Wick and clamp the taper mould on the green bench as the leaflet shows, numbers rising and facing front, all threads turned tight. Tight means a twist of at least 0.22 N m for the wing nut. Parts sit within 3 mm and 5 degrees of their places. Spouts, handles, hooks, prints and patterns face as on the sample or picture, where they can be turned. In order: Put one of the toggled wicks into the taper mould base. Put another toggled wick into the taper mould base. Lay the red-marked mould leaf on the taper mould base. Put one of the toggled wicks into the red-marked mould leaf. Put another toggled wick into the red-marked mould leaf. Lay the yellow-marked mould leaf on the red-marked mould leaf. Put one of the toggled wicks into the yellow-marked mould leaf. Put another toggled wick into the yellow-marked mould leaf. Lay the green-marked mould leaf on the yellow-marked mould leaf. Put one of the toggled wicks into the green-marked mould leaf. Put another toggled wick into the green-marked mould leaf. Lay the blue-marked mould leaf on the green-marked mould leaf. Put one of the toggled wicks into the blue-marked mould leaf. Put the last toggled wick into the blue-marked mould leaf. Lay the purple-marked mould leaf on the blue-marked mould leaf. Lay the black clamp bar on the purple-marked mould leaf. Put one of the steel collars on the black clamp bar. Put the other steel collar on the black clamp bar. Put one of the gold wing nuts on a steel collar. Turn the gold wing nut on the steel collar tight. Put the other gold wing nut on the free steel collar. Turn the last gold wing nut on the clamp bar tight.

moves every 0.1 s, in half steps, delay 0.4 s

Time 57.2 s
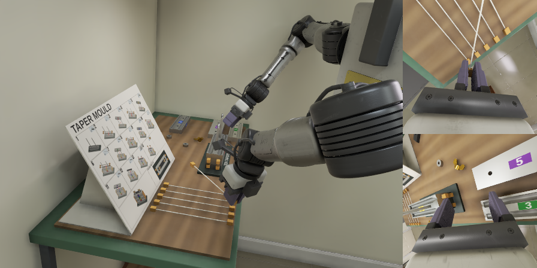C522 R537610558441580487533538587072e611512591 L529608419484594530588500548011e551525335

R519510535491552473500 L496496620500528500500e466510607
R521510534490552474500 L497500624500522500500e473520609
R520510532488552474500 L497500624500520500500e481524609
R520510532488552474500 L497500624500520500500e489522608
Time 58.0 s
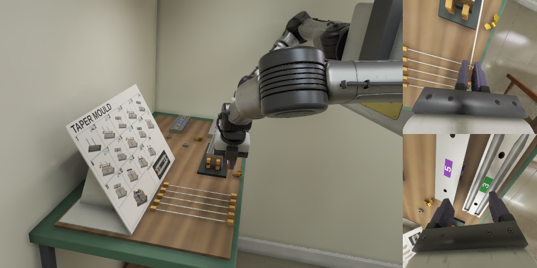C522 R545615572478597508594519529072e605509591 L529604460502594533600500494011e538521370

R510504514491528488500 L478500538
R506502507495514495500 L485500516
hold
hold
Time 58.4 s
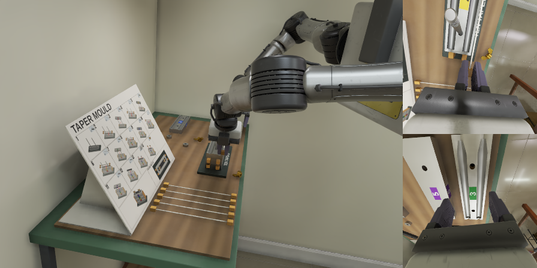C522 R548617579496600503600504493072e603509591 L526604481506594533599500484011e539527391

hold
hold
L502514500500502500500
L504528499
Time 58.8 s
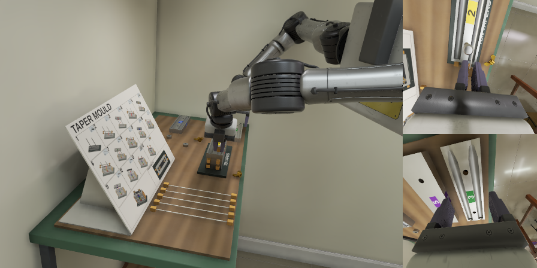C522 R549617580500600500599500484072e602509591 L524604485506594534599500484011e540529396

L504532499
L502524500500500500512
L500514500e501504506
hold
L500500500
